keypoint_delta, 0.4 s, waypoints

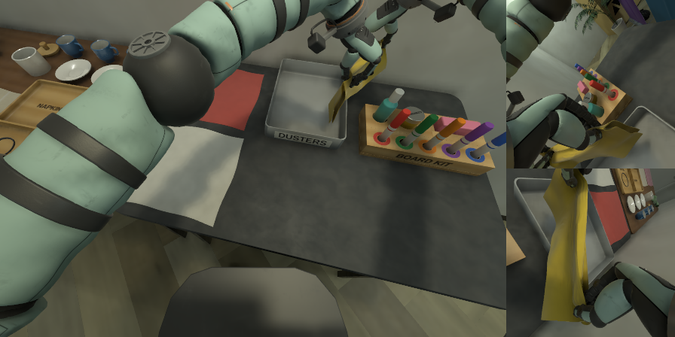R 314 314 531, 42 87 25, -90 37 21, 1, tips 14 21 104, 17 33 102, 4 36 104. L 210 301 382, 3 99 15, -97 0 22, 0, tips 13 -34 103, 19 -45 105, 4 -46 104. Base. Head 0 49. Camera 467, 0 88 48, 100 0 0

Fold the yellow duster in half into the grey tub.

R503504499496503500504499499t500515496i498494497m501497498 L501504498502498504502498504t501487495i498511495m500503499 B500500500 E500500
